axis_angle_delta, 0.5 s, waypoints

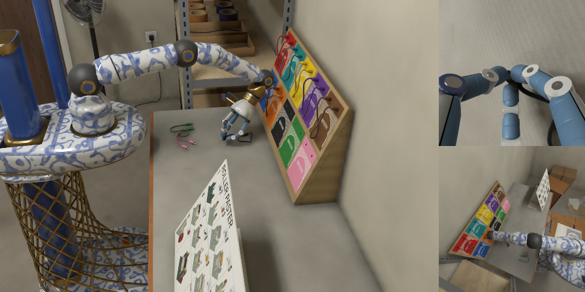R 525 45 44, -61 -30 -73, 66 31 -68, 9, tips 0 -14 146, 9 2 148, -13 6 148. Base. Camera 326 -1332 963, 10 81 -57, 99 -13 -1

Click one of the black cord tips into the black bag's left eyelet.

position: 0.0 0.1 1.9; rotation: 0.16 -0.75 0.64 3.9; gripper: 0.0; thumb: 0.0 0.0 0.0; index: -1.0 -0.1 -0.4; middle: 1.1 -0.2 -0.4
base: 0.0 0.0 0.0
